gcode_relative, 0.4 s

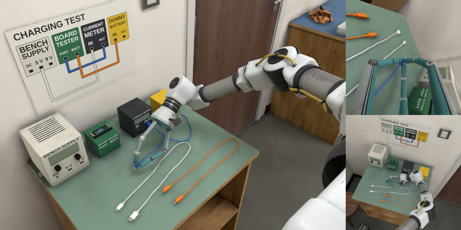R 591 -41 859, -21 82 -53, 77 48 43, 9, tips 0 -12 199, 7 4 198, -11 8 199. Camera 13 280 1593, 60 -49 -64, -64 -77 -1

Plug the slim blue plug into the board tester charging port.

G91 G1 X-53.5 Y-47.8 Z-7.5 A0.3 B-0.3 C10.0 S0.0
